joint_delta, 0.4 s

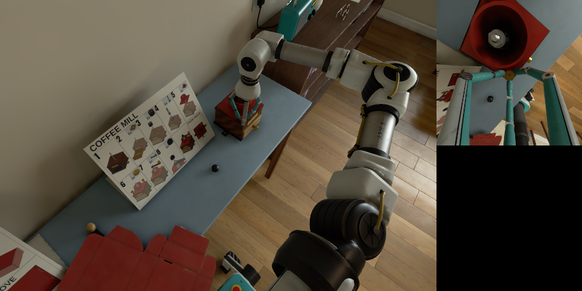R joints 120 75 -122 94 -84 84 6, 489 -436 122, 0 0 -100, -98 -18 0, 20, tips 0 -18 198, 18 6 199, -10 7 198. Torso joints 323. Base. Camera 129 77 919, 36 -38 -85, -70 -72 3

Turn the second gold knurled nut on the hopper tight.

R500503503502496500476506t500497499i503503500m497502499 B500500500
